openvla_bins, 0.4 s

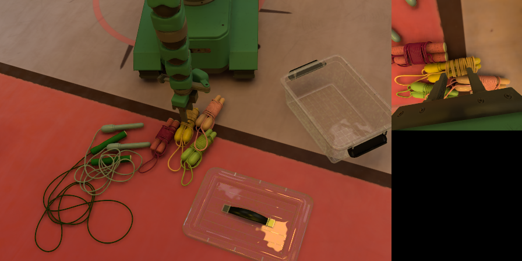R -30 -62 1660, 10 62 78, 33 -76 56, 46. Camera 1364, -10 -58 -81

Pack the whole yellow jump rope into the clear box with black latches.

129 141 135 125 122 121 116
